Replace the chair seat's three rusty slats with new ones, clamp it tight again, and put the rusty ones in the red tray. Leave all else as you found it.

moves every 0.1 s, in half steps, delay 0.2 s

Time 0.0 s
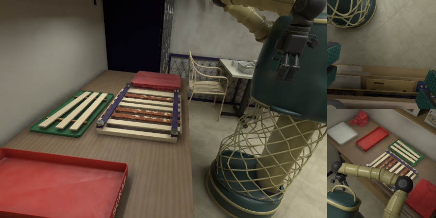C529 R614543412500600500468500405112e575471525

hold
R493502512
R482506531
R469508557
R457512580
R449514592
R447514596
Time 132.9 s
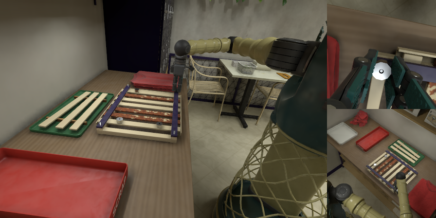C529 R526596494500600500499500400024e622537568

R502498499498536501500
R501498502500580500500
R500498500500598500500
R499498498500602500500
R502498499500602500500
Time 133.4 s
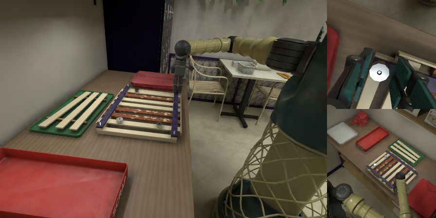C529 R527597493500600500488500401037e622538568

R502500499500602500500
R502500499500602500500
R500500500501600502500
R500500500501600502500
R501500497500602500500
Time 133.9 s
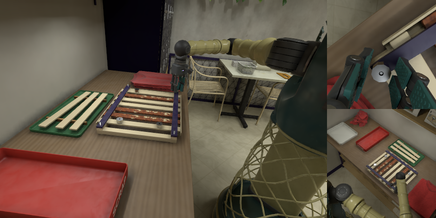C529 R527596493500600500408500461037e622542567

R501498497500602500500
R502498499500602500500
R502498499500602500500e503524498
R502500499501602502500
R500500500501602502500
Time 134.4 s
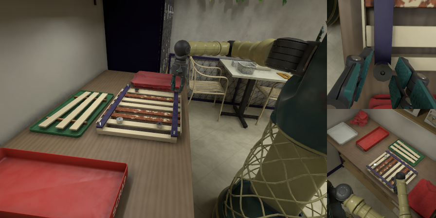C529 R527596493500600500415500553037e622547567

R500500500500600500500
R502498499500600500500
R502500499500602500500
R500500500501602502500
R500498500501602502500
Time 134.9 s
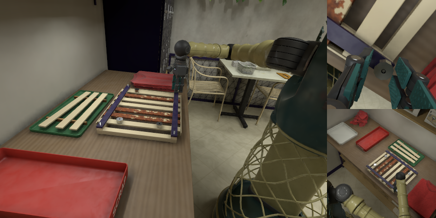C529 R527596493500600500493500600037e622552566

R501498497500602500500
R501500497500602500500
R502500499500602500500
R502500499500602500500e500528493
R500498500500600500500
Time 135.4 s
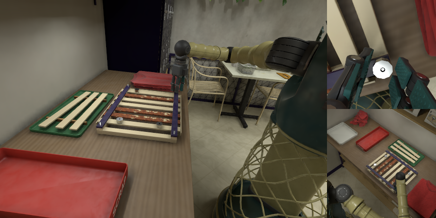C529 R527596493500600500571500570037e622556565

R500498500501600502484
R500500500501574502500
R501500497500534500500e497488502
R505498497499490498500e497454509
R505498497501456497500
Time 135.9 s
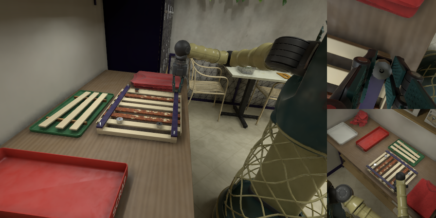C529 R526596494499600500600501491024e623562563

R505498497502438499500
R504498495500428500500
R504498495499412498500
R504498495499402498500
R504498495499398498500
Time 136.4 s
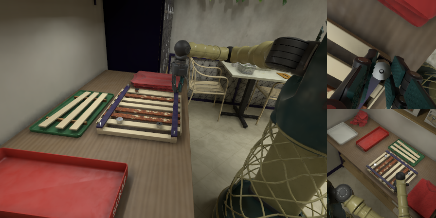C529 R526596494499600501596500527024e622554565

R504498495499396498500
R502498496499394498500
R504498495499394498500
R504498495500394500500
R504500495500394500500
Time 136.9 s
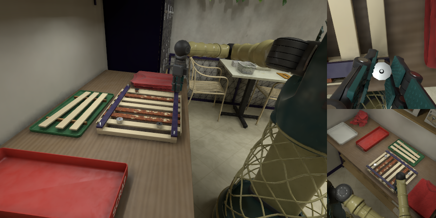C529 R526596494500600500528500596023e622548566

R504500495501396497500
R504500495501396497500
R504500495499396498500
R504500495499394498500
R504500495499394498500
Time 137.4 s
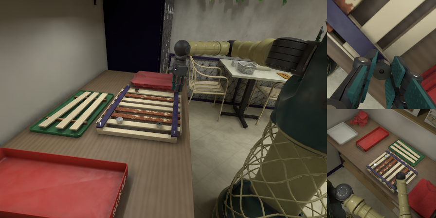C529 R526596494500600501438499578024e622543567

R504500495499396498500
R504500495499396498500
R504500495499396498500
R504500495499394498500
R504500495501394497500
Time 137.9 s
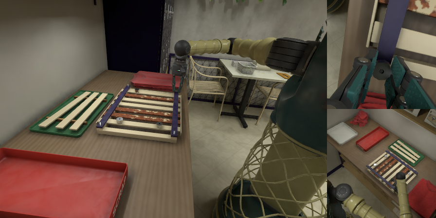C529 R526596494499600500400499495023e622539568

R504500495501396497500
R504500495499396498500
R504500495499396498500
R504500495499396498500
R504500495499394498500
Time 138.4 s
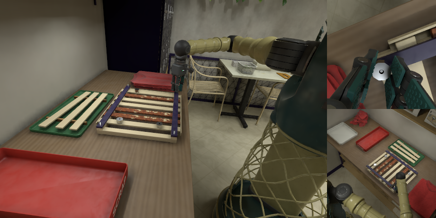C529 R526596494500600500439500421023e622536568

R504500495499402498513
R504500495499436498500
R502498496500474500500
R500498500500494500500
hold
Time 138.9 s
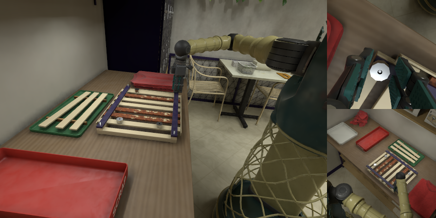C529 R527596493500600500517500401037e621533568

hold
R502500499
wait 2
R500500500
R498502504
R496502505
hold
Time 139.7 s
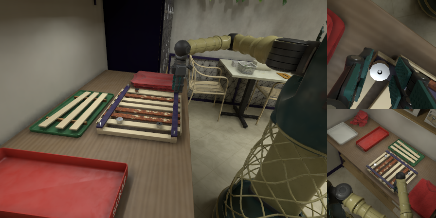C529 R527597493500600500520500402037e622533568

R500500500
hold
hold
R502498499500542500500
R502498499500584500500
R501498497500600500500
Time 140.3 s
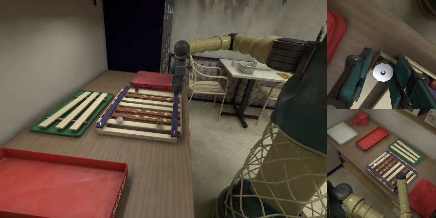C529 R526597494500600500516500401037e622533568

R499498498501600502500
R499498498501602502500
R502498499500602500500
R502498499500602500500
R500500500500602500500
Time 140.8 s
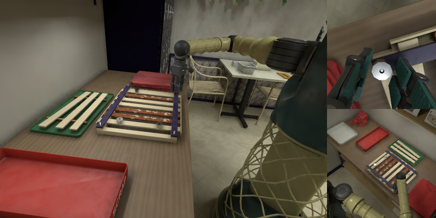C529 R526597494500600500430500428037e622536568

R500500500500600500500
R500498500500602500500
R502498499500602500500
R502500499500602500500
R501500497501602502500
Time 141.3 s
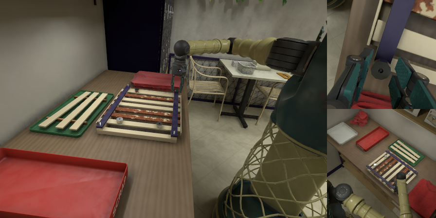C529 R526597494500600500401500516037e622540567

R499498498501602502500
R502498499500600500500
R502500499500602500500
R500500500500602500500
R500498500500602500500
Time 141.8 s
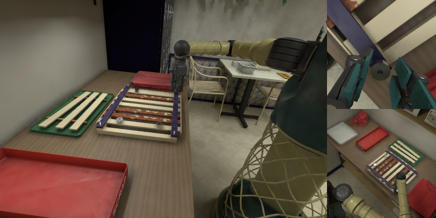C529 R526597494500600500455500589037e622544567

R502498499500602500500
R502500499501602502500
R502500499501600502500
R502500499500600500500
R500498500500602500500
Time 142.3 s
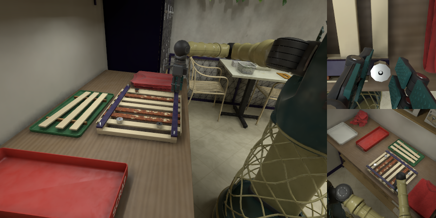C529 R526597494500600500547500588037e622548566

R500498500500602500500
R501500497500602500500
R501500497500602500484
R500498500500574500500
R500498500500532500500e499488503
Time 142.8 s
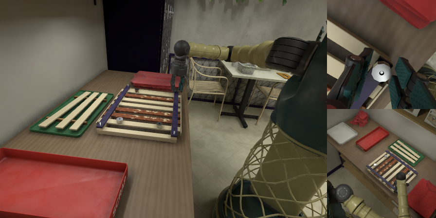C529 R526597494500600500600500504030e622554565

R500498500502490499500e497454509
R500498500502456499500
R500498500500436500500
R500498500500428500500
R500498500500416500500
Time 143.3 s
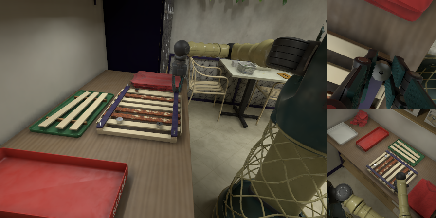C529 R526597494500600500599500517023e622549566

R500498500500404500500
R500498500500398500500
R500498500500398500500
R500498500500398500500
R500498500500396500500
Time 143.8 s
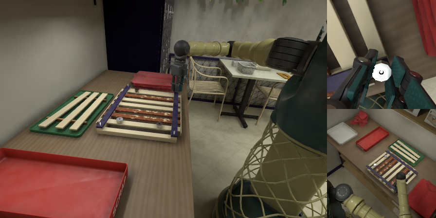C529 R526597494500600500559500581023e622545567

R500498500500396500500
R500498500500396500500
R500498500500396500500
R498498501500396500500
R499498503500398500500
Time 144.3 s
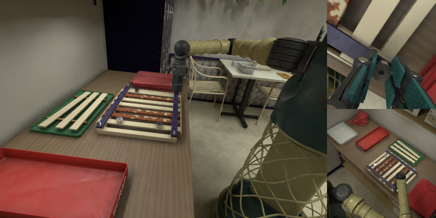C529 R526597494500600500459500591023e622540567

R499498503500398500500
R499500503502396499500
R498500501502396499500
R498500501502398499500
R498500501500398500500
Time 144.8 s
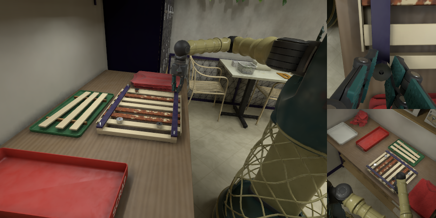C529 R526597494500600500402500520023e622537568

R499500503500398500500
R499500503500398500500
R498500501500396500500
R498500501500396500500
R498500501501396502500
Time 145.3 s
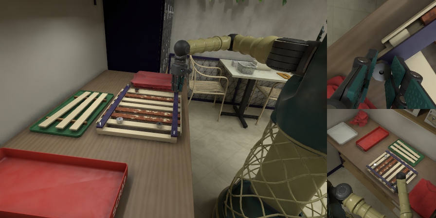C529 R526597494500600499420500440023e622534568

R498500501501398502500
R498500501500398500500
R498500501502406499513
R498500501501438502500
R498500501501482502500
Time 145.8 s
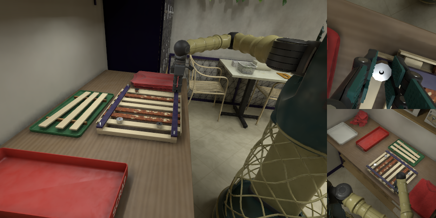C529 R526597494501600499503499400023e621531568

R503498501500536500500
R502498499500580500500
R502500499501600502500
R502500499501602502500e499506498
R502498499500600500500
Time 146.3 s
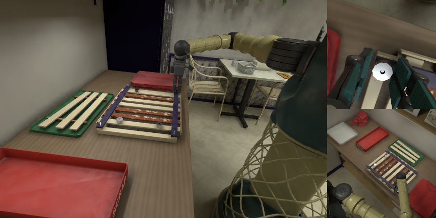C529 R526597494500600500482500402036e621532568

R499498498500600500500
R499500498500602500500
R502500499500602500500
R502498499500602500500
R502498499501602502500
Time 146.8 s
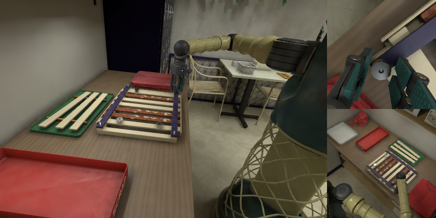C529 R526597494500600500406500466037e621535568

R500500500501602502500
R500500500500602500500e500504500
R500498500500602500500
R502498499501600502500
R502500499501600502500
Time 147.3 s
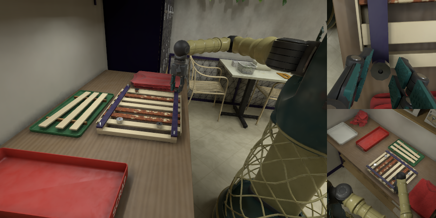C529 R526597494500600500418500558036e621537568

R502500499500602500500
R499498498498602501500
R499498498501602502500
R502500499500602500500
R502500499500602500500
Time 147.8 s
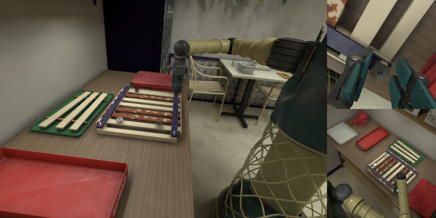C529 R526597494500600500489500599036e622540567

R502500499500600500500
R502498499501602502500
R500498500501602502500
R500498500500602500500
R502500499500600500500
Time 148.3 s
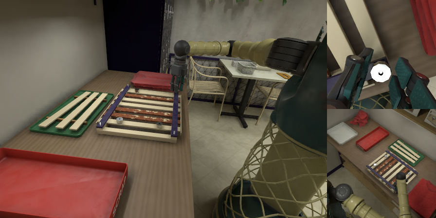C529 R526597494500600500575500566036e622545567

R501500497500600500500
R501500497500576500500
R500500500500534500500
R500498500500508500500
R502498499
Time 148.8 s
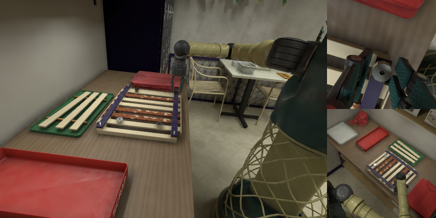C529 R526597494500600500600500492036e622549566

hold
R502500499500498500484
hold
R500498500500498500500
R500498500500472500500
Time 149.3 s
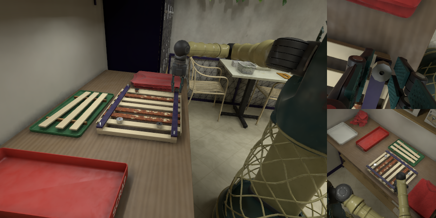C529 R526597494500600500600500491025e622549566

R500498500500432500500
R500498500500406500500
R500498500500398500500
R500498500500398500500
R500498500500398500500
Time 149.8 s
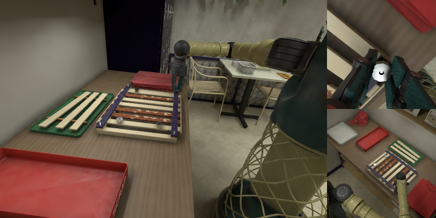C529 R526597494500600500591500542024e622547567

R500498500500398500500
R500498500500396500500
R500498500500398500500
R500498500500398500500
R500498500500398500500
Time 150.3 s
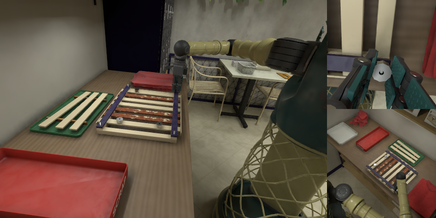C529 R526597494500600500509500600024e622542567

R500498500500398500500
R501498502500398500500
R501498502500398500500
R499498503500396500500
R498498501500396500500
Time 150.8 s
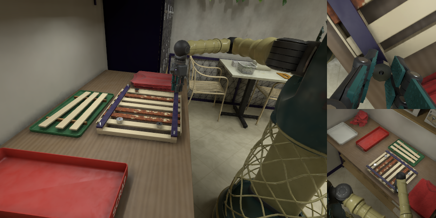C529 R526597494500600500431500573024e622539568

R498498501502398499500
R498498501502398499500
R498498501500398500500
R499498503500396500500
R499498503500398500500
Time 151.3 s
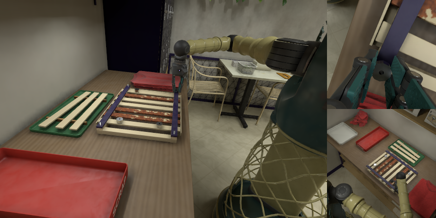C529 R526597494500600500403500476024e621535568

R498498501500398500500
R498498501501398502500
R498498501501398502500
R498498501500398500500
R498498501500398500500
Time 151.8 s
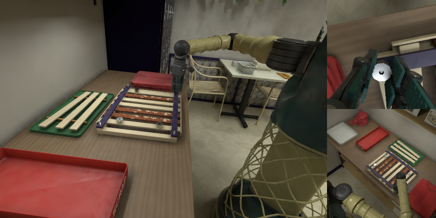C529 R526597494500600500454500411023e621533568

R498500501500410500514
R498500501501446502513
R498500501501492502500e500494500
R502498499500546500500e500496500
R502498499500586500500
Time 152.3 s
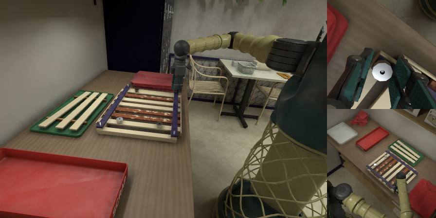C529 R526597494500600500522500402037e621531568

R502498499500600500500
R500500500500602500500
R500500500501602502500
R502498499501602502500
R502498499500602500500
